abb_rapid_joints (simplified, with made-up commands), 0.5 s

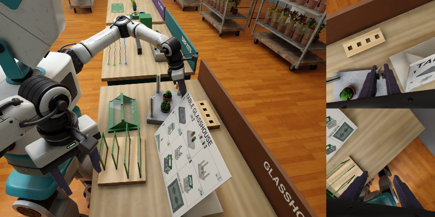R joints 146 53 -110 124 131 -94 101, 301 -209 302, 0 0 -100, -57 -82 0, 72. L joints 116 57 -112 98 -88 75 -136, 546 324 191, 31 2 -95, 6 -100 0, 19. Torso joints 390. Base. Camera 522 -442 768, -8 75 -66, 99 13 3
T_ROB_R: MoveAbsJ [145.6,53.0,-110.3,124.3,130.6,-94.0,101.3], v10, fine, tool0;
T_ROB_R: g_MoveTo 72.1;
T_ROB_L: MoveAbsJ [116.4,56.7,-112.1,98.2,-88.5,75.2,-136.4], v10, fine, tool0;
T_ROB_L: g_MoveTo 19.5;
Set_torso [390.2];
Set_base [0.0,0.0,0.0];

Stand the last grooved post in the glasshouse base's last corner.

T_ROB_R: MoveAbsJ [145.6,53.0,-110.4,124.5,130.5,-93.9,101.4], v10, fine, tool0;
T_ROB_L: MoveAbsJ [117.1,60.3,-114.2,104.3,-89.4,73.7,-136.8], v60, fine, tool0;
T_ROB_L: g_MoveTo 1.5;
